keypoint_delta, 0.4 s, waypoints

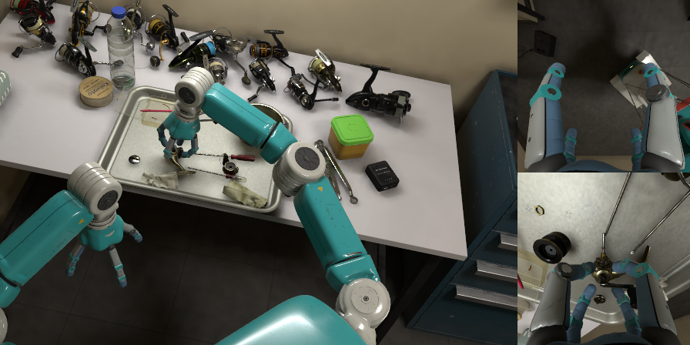R -68 1057 934, -19 98 1, -42 -7 -91, 37, tips 0 -24 123, 25 0 123, 0 26 123, -25 0 123. L -174 998 587, 0 100 0, 81 0 59, 126, tips 0 73 123, 73 0 123, 0 -73 123, -73 0 123. Camera 1097, 10 77 64, 99 -13 0

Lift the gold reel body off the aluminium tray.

R500503500497499495501500504t500504500i496500500m500497500r504500500 L500500500
